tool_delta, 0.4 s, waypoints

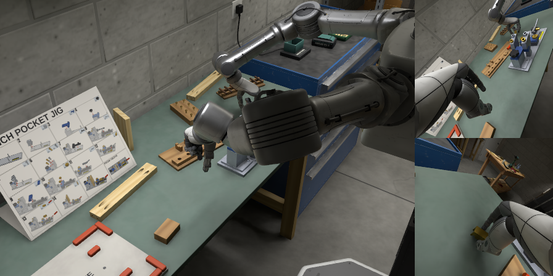R 164 934 1479, 0 100 0, 99 0 -17, 16, tips 15 28 134, 16 73 136, 7 47 80, -11 44 71. L -16 750 918, 0 100 0, 37 0 -93, 20, tips 14 -26 134, 17 -76 135, 7 -47 80, -11 -43 71. Base. Camera 1806, 0 59 81, 100 0 0

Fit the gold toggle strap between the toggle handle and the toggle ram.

R500500499500500500492t501505500i501493499m500500500r500500500 L500500500500500500499t501499500i500501500m500500500r500500500 B500500500
